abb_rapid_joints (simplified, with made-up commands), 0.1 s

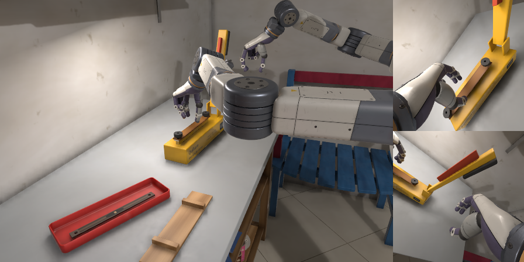R joints 93 56 -71 101 -109 84 -138, 600 -274 224, 0 0 -100, 100 3 0, 44, tips 15 17 125, 24 76 125, 6 76 125, -10 40 66, -22 39 60. L joints 91 21 -87 73 69 -63 36, 699 37 120, 0 0 -100, -94 35 0, 44, tips 15 -17 124, 24 -77 125, 6 -76 125, -10 -40 66, -21 -39 60. Torso joints 585. Base. Camera 225 806 475, 46 -78 -41, -87 -50 -3
T_ROB_R: MoveAbsJ [92.9,55.6,-70.6,100.9,-109.4,83.7,-138.2], v10, fine, tool0;
T_ROB_R: g_MoveTo 44.2;
T_ROB_R: Set_thumb [14.9,17.2,124.6];
T_ROB_R: Set_index [23.9,76.3,125.4];
T_ROB_R: Set_middle [6.1,76.4,125.0];
T_ROB_R: Set_ring [-10.0,40.5,66.1];
T_ROB_R: Set_little [-21.6,39.1,60.0];
T_ROB_L: MoveAbsJ [91.1,20.8,-86.6,72.9,68.9,-62.9,36.3], v10, fine, tool0;
T_ROB_L: g_MoveTo 43.9;
T_ROB_L: Set_thumb [15.0,-17.4,124.2];
T_ROB_L: Set_index [23.8,-76.5,125.1];
T_ROB_L: Set_middle [6.0,-76.1,125.1];
T_ROB_L: Set_ring [-9.7,-40.3,65.9];
T_ROB_L: Set_little [-21.0,-39.1,59.7];
Set_torso [585.0];
Set_base [0.0,0.0,0.0];

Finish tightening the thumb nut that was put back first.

T_ROB_R: g_MoveTo 44.4;
T_ROB_R: Set_thumb [14.8,17.3,124.6];
T_ROB_R: Set_middle [6.1,77.1,125.0];
T_ROB_R: Set_ring [-10.0,40.6,66.2];
T_ROB_R: Set_little [-21.4,39.0,60.0];
T_ROB_L: MoveAbsJ [91.9,14.1,-88.0,69.8,63.3,-67.7,50.4], v300, fine, tool0;
T_ROB_L: g_MoveTo 44.4;
T_ROB_L: Set_thumb [14.6,-16.9,124.2];
T_ROB_L: Set_index [23.6,-76.2,125.2];
T_ROB_L: Set_middle [6.0,-76.2,125.1];
T_ROB_L: Set_ring [-9.7,-40.5,65.9];
T_ROB_L: Set_little [-21.1,-39.3,59.3];
Set_base [0.1,0.0,0.0];
